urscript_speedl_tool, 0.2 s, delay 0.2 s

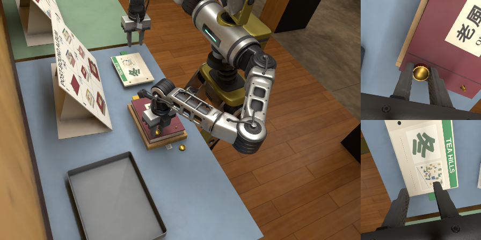R -72 765 1047, 0 100 0, -90 0 -44, 40. L 50 835 636, 0 100 0, 79 0 61, 24. Base. Camera 906, 12 76 64, 99 -16 0

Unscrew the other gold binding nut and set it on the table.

speedl(in_tool([0.000, 0.000, 0.000, 0.00, 0.00, 0.00]), a=5) # right
rq_move(163) # right
speedl(in_tool([0.000, 0.000, 0.000, 0.00, 0.00, 0.02]), a=5) # left
rq_move(172) # left
set_base([0.000, 0.000, 0.00])
